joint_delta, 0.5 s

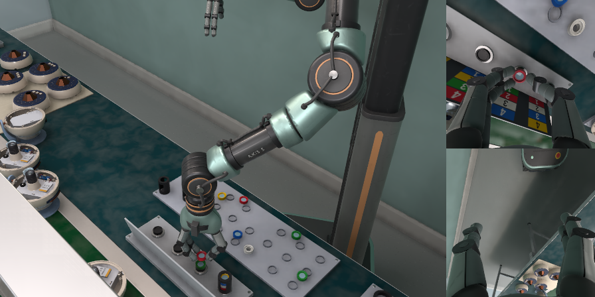R joints 6 0 109 0 -115 -90, 433 -236 266, 0 0 -100, 0 100 0, 126, tips 0 -75 146, 12 74 147, -12 74 147. L joints -16 41 67 49 -58 -21, 267 548 50, -1 0 -100, -100 6 0, 17, tips 0 17 145, 12 -17 147, -12 -16 147. Torso joints 931. Base. Camera 61 1229 893, 18 -77 -61, -97 -23 1

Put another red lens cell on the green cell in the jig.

L515503468511507474496t500498499i500501499m500500499 B500500500
